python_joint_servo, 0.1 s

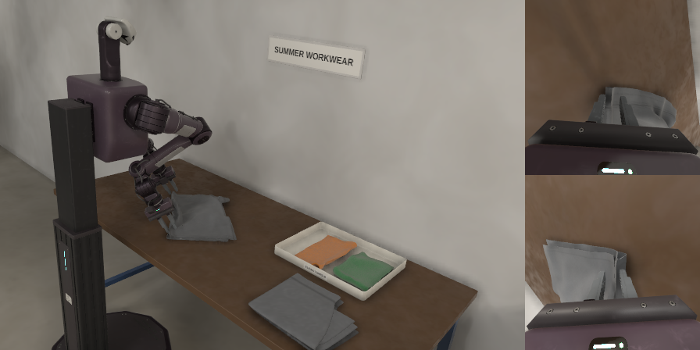R joints 71 -13 -144 111 -82 -40 -1, 227 -123 837, 37 -29 -88, -69 55 -47, 26. L joints 72 48 -124 103 -14 -36 -1, 466 178 838, 49 -12 -86, 69 -55 47, 26. Torso joints 853. Base. Camera -808 -1480 1757, 71 60 -36, 67 -74 8
right.servo_j([1.239, -0.227, -2.519, 1.938, -1.430, -0.693, -0.011])
right.gripper.move(0.026)
left.servo_j([1.249, 0.835, -2.167, 1.794, -0.246, -0.633, -0.019])
left.gripper.move(0.026)
torso.move(0.853)
base.move(0.000, 0.000, 0.000)

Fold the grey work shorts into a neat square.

right.servo_j([1.250, -0.221, -2.509, 1.956, -1.430, -0.690, -0.010])
left.servo_j([1.253, 0.844, -2.167, 1.808, -0.247, -0.638, -0.021])
